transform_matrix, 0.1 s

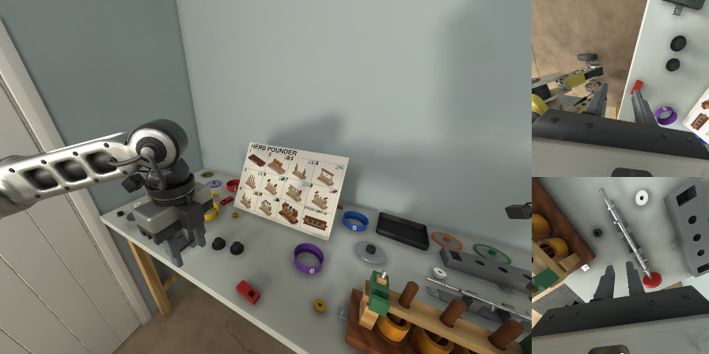R 455 -420 136, 2 4 -100, 84 -54 0, 21. L 329 230 201, 0 0 -100, 96 -27 0, 43. Base. Camera 129 24 477, 87 23 -44, 26 -97 0
right matrix: 0.541 0.841 0.021 0.455 0.840 -0.541 0.040 -0.420 0.045 -0.004 -0.999 0.136; gripper: 0.021
left matrix: 0.269 0.963 -0.001 0.329 0.963 -0.269 -0.003 0.230 -0.003 0.000 -1.000 0.201; gripper: 0.043
base: 0.000 0.000 0.000

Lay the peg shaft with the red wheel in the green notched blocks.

right matrix: 0.370 0.929 0.021 0.466 0.928 -0.371 0.046 -0.463 0.051 0.002 -0.999 0.113
left matrix: 0.269 0.963 -0.002 0.329 0.963 -0.269 -0.002 0.230 -0.003 -0.001 -1.000 0.201
